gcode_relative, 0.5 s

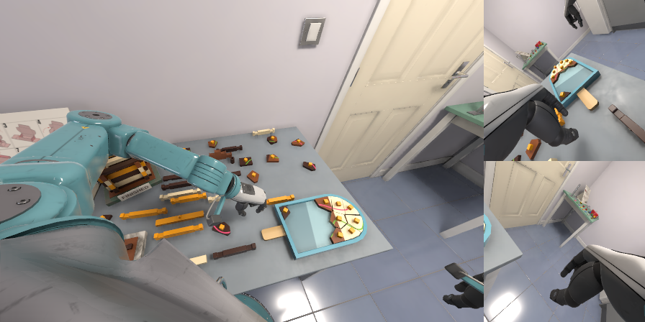R 420 -340 94, 0 0 -100, 84 -55 0, 18, tips 16 24 125, 15 70 125, 7 44 74. L 355 142 79, 1 1 -100, -70 71 0, 18, tips 15 -24 125, 15 -70 126, 6 -44 73. Base. Head 32 46. Camera 141 43 551, 59 37 -72, 53 -85 0

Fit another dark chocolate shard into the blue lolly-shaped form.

T1 G91 G1 X0.0 Y0.0 Z0.0 A0.0 B0.0 C0.0 S17.7
T2 G91 G1 X-54.7 Y54.5 Z-11.0 A-0.4 B0.1 C-29.2 S18.2
